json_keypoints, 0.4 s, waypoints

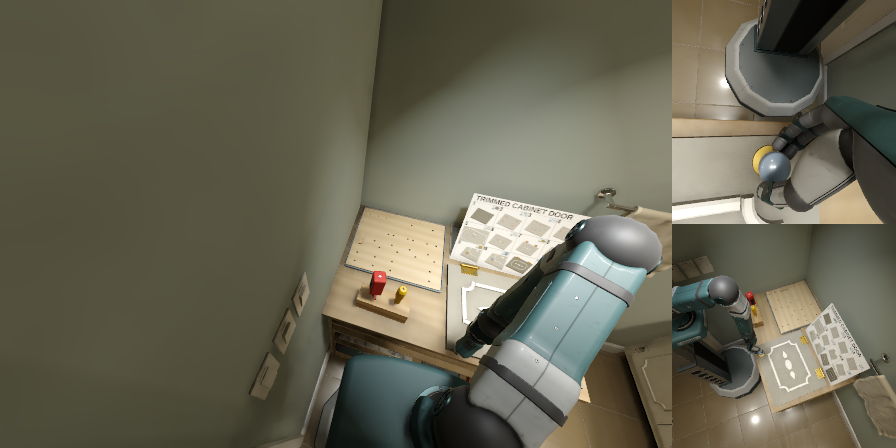R 348 -179 54, 46 -40 -80, -60 52 -60, 37, tips 15 21 124, 24 73 126, 7 73 126. Base. Camera 13 195 967, 60 17 -78, 28 -96 0
{"arm": {"points": [293.7, -131.7, 149.7, 365.3, -194.4, 71.3, 331.3, -164.6, 37.0], "thumb": [15.0, 20.9, 124.4], "index": [23.9, 72.8, 125.6], "middle": [6.6, 72.6, 125.6]}, "base": [0.0, 0.0, 0.000]}

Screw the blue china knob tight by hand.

{"arm": {"points": [293.7, -131.8, 148.1, 365.1, -194.7, 69.6, 331.2, -164.8, 35.3], "thumb": [15.0, 21.0, 124.4], "index": [23.7, 73.5, 125.5], "middle": [6.6, 73.6, 125.5]}}
